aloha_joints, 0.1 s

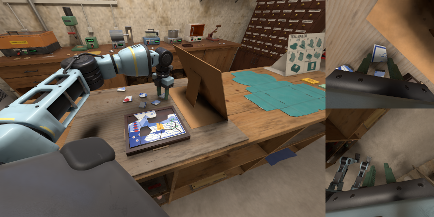R joints 135 55 -84 125 -76 99 42, 415 -230 103, 0 0 -100, 50 -87 0, 25. L joints 130 47 -95 73 93 -91 20, 621 370 31, 1 1 -100, -11 -99 -2, 46. Torso joints 297. Base. Head 38 41. Camera 214 52 386, 59 46 -66, 61 -79 0
[2.262, 0.817, -1.652, 1.271, 1.621, -1.582, 0.341, 0.42, 2.365, 0.958, -1.466, 2.186, -1.319, 1.726, 0.731, 0.23, 0.297, 0.000, 0.000, 0.000, 0.662, 0.720]

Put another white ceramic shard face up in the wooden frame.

[2.262, 0.817, -1.652, 1.271, 1.621, -1.583, 0.341, 0.30, 2.365, 0.958, -1.466, 2.186, -1.319, 1.726, 0.731, 0.23, 0.297, 0.000, 0.000, 0.000, 0.662, 0.720]
